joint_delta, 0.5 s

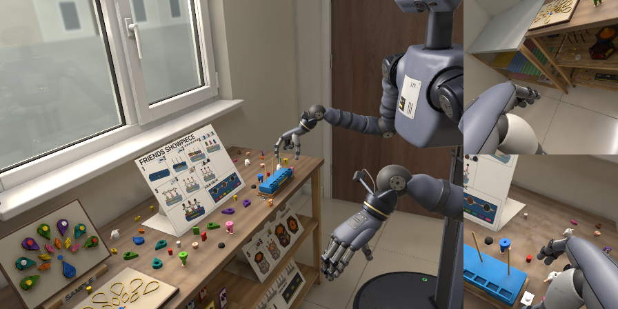R joints -9 32 12 118 32 -67 40, 477 -348 831, 19 36 -91, 89 -45 1, 73, tips 15 3 125, 24 90 126, 6 90 125, -10 40 66, -21 39 60. L joints -21 46 20 129 31 -78 35, 401 421 863, 0 0 -100, -94 -35 0, 96, tips 15 12 123, 21 -106 124, 4 -106 125, -13 -107 122, -28 -104 102. Torso joints 685. Base. Camera 577 1147 1443, 9 -93 -36, -99 -5 -10

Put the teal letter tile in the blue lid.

R410559584408575737226501t500500500i500500500m500501500r500500499l500500500 L501501501500502499500500 T499 B500500500
